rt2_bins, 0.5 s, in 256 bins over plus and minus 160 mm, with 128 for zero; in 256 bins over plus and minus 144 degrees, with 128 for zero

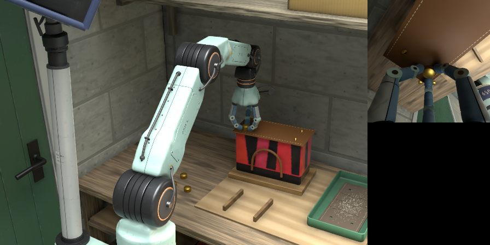R 608 70 202, 0 0 -100, -96 -29 0, 22, tips 0 -19 145, 17 9 145, -16 9 145. Base. Camera -788 -693 990, 73 53 -44, 57 -82 -5

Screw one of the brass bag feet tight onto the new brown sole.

0 128 128 133 128 128 155 202 128 122 129 135 132 130 121 133 130 128 128 128
